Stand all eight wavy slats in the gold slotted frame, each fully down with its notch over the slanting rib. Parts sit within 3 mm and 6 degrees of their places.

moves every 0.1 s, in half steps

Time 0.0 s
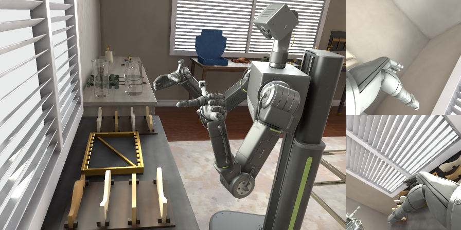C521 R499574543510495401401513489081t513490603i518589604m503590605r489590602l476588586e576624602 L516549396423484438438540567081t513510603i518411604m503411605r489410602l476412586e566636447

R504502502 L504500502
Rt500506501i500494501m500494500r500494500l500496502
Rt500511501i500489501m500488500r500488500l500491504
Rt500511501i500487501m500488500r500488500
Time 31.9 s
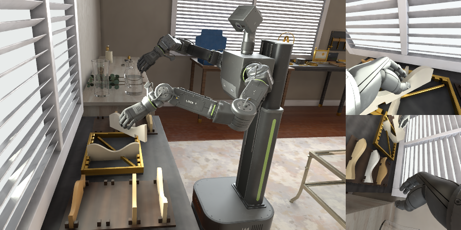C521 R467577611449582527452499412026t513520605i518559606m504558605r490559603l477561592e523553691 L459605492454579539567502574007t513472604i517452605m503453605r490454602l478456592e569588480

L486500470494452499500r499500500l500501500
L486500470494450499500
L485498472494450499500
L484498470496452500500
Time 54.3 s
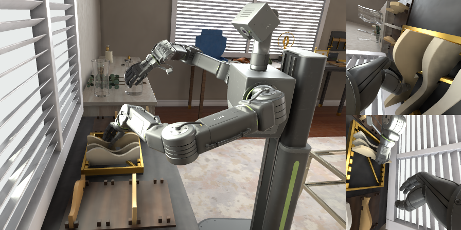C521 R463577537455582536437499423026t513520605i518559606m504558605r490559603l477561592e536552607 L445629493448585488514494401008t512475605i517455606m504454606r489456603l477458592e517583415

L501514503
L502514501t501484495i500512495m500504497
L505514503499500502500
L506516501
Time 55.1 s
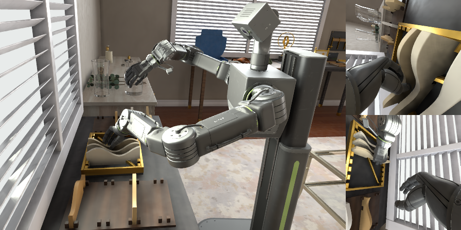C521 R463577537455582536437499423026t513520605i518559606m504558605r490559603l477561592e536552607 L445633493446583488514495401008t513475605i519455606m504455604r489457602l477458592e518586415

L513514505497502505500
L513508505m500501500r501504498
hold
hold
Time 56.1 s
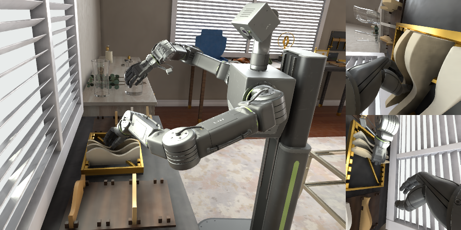C521 R463577537455582536437499423026t513520605i518559606m504558605r490559603l477561592e536552607 L445634493443581487514494401012t512477605i519453606m504453605r489455603l477457592e518587415

Lt500505499i500492499m500493500r500492500l499493500
Lt500504499i499491499m500493500r500490499l499487500
R505502507500502500500 L508498502t500500499i499492500m500494501l500489500
R510502521500506500500 L508484502t500497500
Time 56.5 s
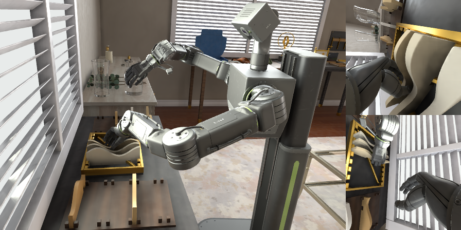C521 R463577537455582536437499423026t513520605i518559606m504558605r490559603l477561592e536552607 L445634493443581487514494401023t512481604i519445605m504446605r489445602l476446592e518587415

R518506545498514499500 L508462502t500499500i499496500m499496500r500496500l501494500
R527514574498526499500 L510434503e483464516
R533528598498534499500 L512410499504496497500
R536544610496540498500 L516396495512488490500m500499500
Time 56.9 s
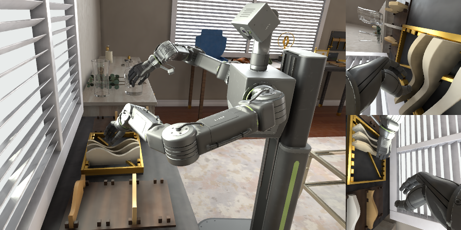C521 R465579546459582540428499430026t513520605i518559606m504558605r490559603l477561592e541554612 L446626493443582487514495401025t512480604i518441605m503442605r489441602l477440592e518582414

R537558613497542496500 L520392488521478486500
R535570608497542496500 L525394481526472480500
R534582605497542496500 L533398474529470479500
R531590599497542496500e513530509 L540404466530470477500
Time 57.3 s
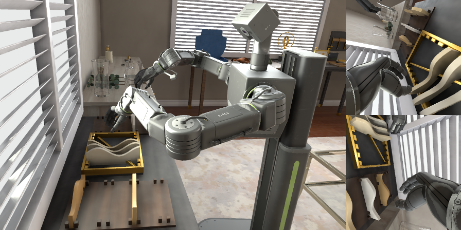C521 R471589563471583547414499448026t513520605i518559606m504558605r490559603l477561592e552560619 L449609490452588491527505404026t512480604i518441605m503442605r489441602l477440592e519575409

R530596591497542496500 L548410459530470477500
R526596581498542499500 L553416453530470477500
R523592570498538499500 L560422448530470477500e530482455
R518582556498532499500 L565430443531468478500
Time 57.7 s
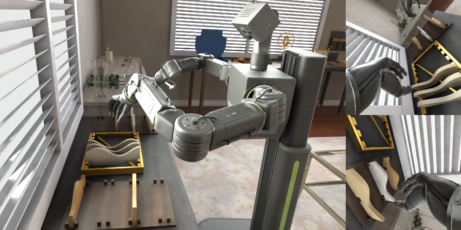C521 R475604577483584551405499469026t513520605i518559606m504558605r490559603l477561592e558564622 L456595483464593500544517412026t512480604i518441605m503442605r489441602l477440592e524571400

R516568544499524497500 L568438440531468478500
R512552529499518497500 L570444437530468477500
R509534518500512500500 L572448438530470477500
R504520509 L570452437529472479500
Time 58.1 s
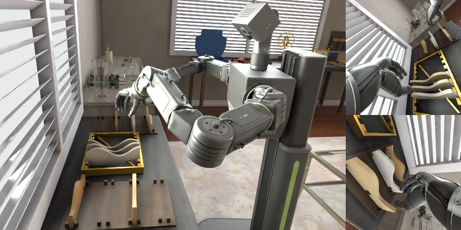C521 R477613582490585552402500480026t513520605i518559606m504558605r490559603l477561592e560567623 L467585473475596511561525424026t512480604i518441605m503442605r489441602l477440592e534568389

L567458442526474480500
L559464449522478482500
L547472461519482485500
L534480472514486489500
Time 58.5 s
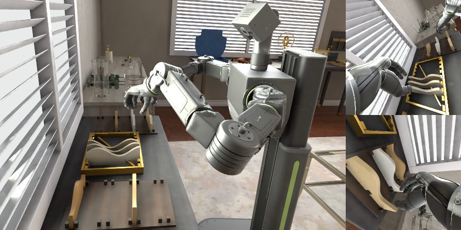C521 R477614582490585552402500482026t513520605i518559606m504558605r490559603l477561592e559567623 L476579465482596521572528436026t512480604i518441605m503442605r489441602l477440592e544567381

L524488483509490491500
hold
hold
L505498503500500500500
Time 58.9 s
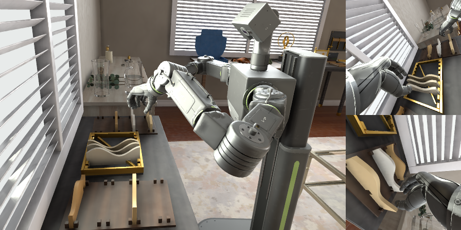C521 R477614582490585552402500481026t513520605i518559606m504558605r490559603l477561592e559567623 L479578462485596524576527441026t512480604i518441605m503442605r489441602l477440592e548567379

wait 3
R504502504
R504502506
R503504508 L504498504
R504504506
hold
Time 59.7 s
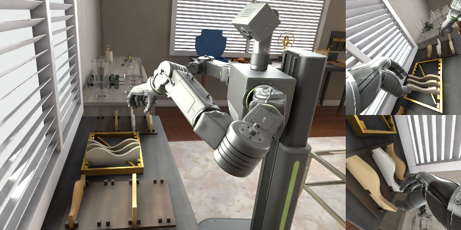C521 R477614583490585552402500481026t513520605i518559606m504558605r490559603l477561592e560567623 L479578462484596524576527441026t512480604i518441605m503442605r489441602l477440592e548567379

hold
R505520503
R504542502
R504572502499500497500
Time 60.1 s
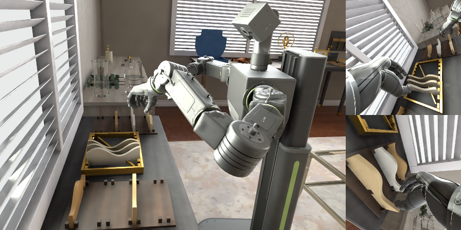C521 R477618583490585552402500481026t513520605i518559606m504558605r490559603l477561592e560568623 L479578462484596524576527441026t512480604i518441605m503442605r489441602l477440592e547567379

R504592502
R504596502e447530476
R505586503t500505500i499496500m500497500r500496500l500498500e446528473
R505564503t500507500i499494500m500495500r500494500l500495500e450520475
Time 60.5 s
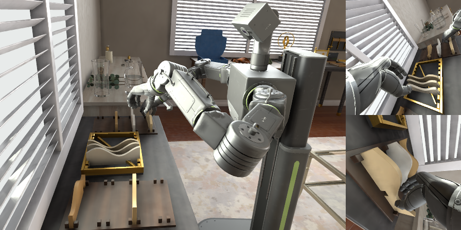C521 R477632583491585552402501482022t513522605i518557606m504557605r490557603l477560592e557572622 L479578462484596524576527441026t512480604i518441605m503442605r489441602l477440592e547567379

R505544503t500507500i500494500m500495500
R505526503t500507500i500494500m500495500r500494499l500495500
Rt500506500i500494500m500495500r500494499l500495500
Rt500506500i500494500m500495500r500494500l500494500
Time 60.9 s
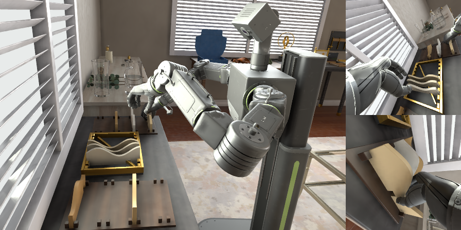C521 R477635583491585552402501481010t512528606i518550606m504551606r490550602l477553592e556573621 L479578462484596524576527441026t512480604i518441605m503442605r489441602l477440592e547567379

Rt500501499i500498499m500495500r499500500l500494500
Rt500507498i500496499m500499500r500499500l500493500
Rt501513496i500494498m500499499r500498499l500494500
Rt502519494i500491497m500498498r500498499
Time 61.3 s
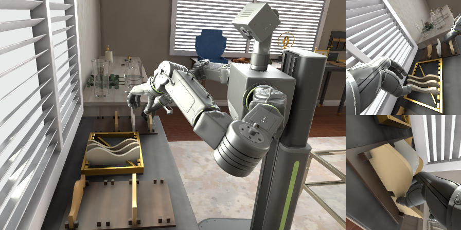C521 R477636583491585552402501481008t512529605i518549606m504550606r489549602l477546592e556573621 L479578462484596524576527441026t512480604i518441605m503442605r489441602l477440592e547567379

Rt502520493i499490497m500496498
R504496502t502519493i499490496m500496498r500497499
R503480504t502518493
R503458504500494500500r501497499
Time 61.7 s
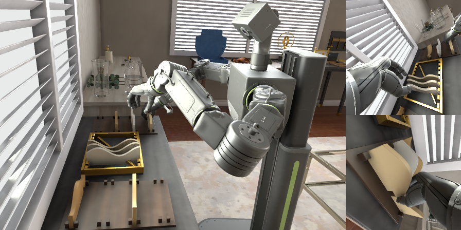C521 R477634583491585552402501481007t512530605i518549606m504550605r489549602l477545592e556573621 L479578462484596524576527441026t512480604i518441605m503442605r489441602l477440592e547567379

R503434504500484500500
R504418497498472499500
R502406492499462497500
R497404476497454496500
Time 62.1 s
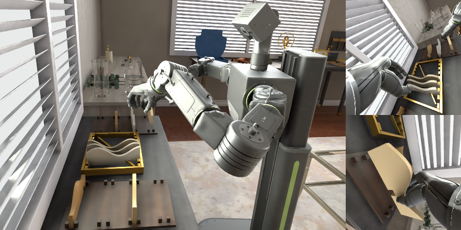C521 R477621582484585550406502467007t513530605i518550606m504550605r490549602l477545592e561569624 L479578463484596524576527441026t512480604i518441605m503442605r489441602l477440592e547567379

R489412459498452495500
R480428438498450495500
R474446424497450496500
R468464412497450496500e408482460
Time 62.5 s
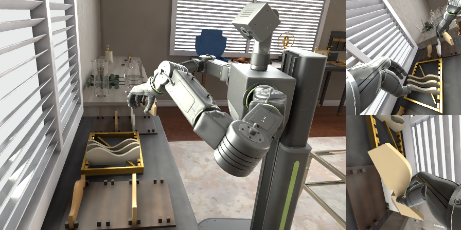C521 R473609572473586543418504443007t513530605i518550606m504550605r490549602l477545592e561566623 L479578462484596524576527441026t512480604i518441605m503442605r489441602l477440592e548567379

R466478407497450496500
R467488402497450496500
R467496402497450496500
R467498402497450496500
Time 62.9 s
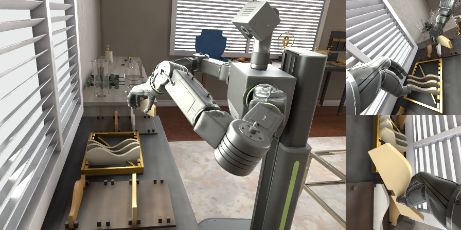C521 R466607556465587534437505423007t513530605i518550606m504550605r490549602l477545592e551564619 L479578462484596524576527441026t512480604i518441605m503442605r489441602l477440592e548566379

R467500402497450496500t500517494i499488496m500496498r500499500
R467500402497450496500e398496423
R467502402497450496500e401494421
R467500402497450496500e402502415
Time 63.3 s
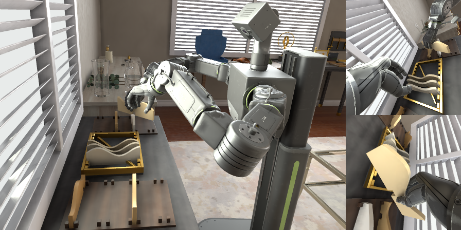C521 R461607542460588524457506410007t513530605i518550606m504550605r490549602l477545592e540563612 L479578462484596524576527441026t512480604i518441605m503442605r489441602l477440592e548566379

R467500402497450496500e402504406
R467500402497450496500e405516400
R467502402497450496500e408520393
R467500402497450496500r500497499
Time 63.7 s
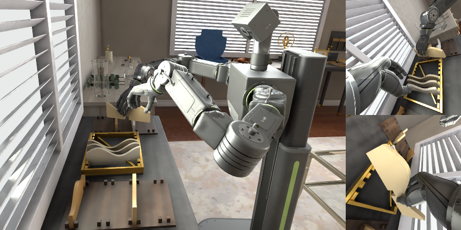C521 R453607524457590511487505401007t513530605i518550606m504550605r490549602l477545592e529562602 L479578462484596524576527441026t512480604i518441605m503442605r489441602l477440592e547567379

R467502402499450497500
R470502400499448497500
R476506401499448497500
R485514410499454497500
